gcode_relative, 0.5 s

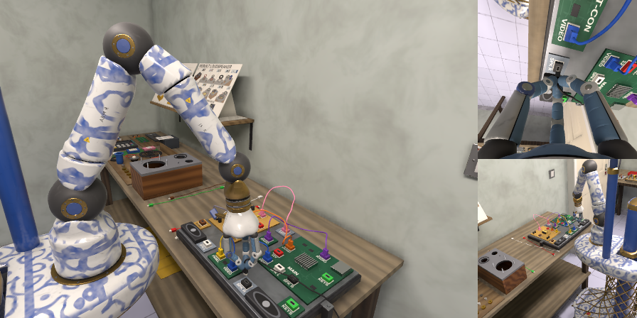R 372 -206 118, 4 -15 -99, 96 -27 8, 1, tips 0 -8 147, 8 5 147, -7 4 146. Base. Camera 17 -637 588, 57 75 -33, 80 -60 2

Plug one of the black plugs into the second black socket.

G91 G1 X0.7 Y5.9 Z-16.8 A-9.2 B-3.2 C0.2 S0.0
M100 (thumb) 0.0 -2.1 -5.1
M100 (index) -1.0 -6.8 -2.8
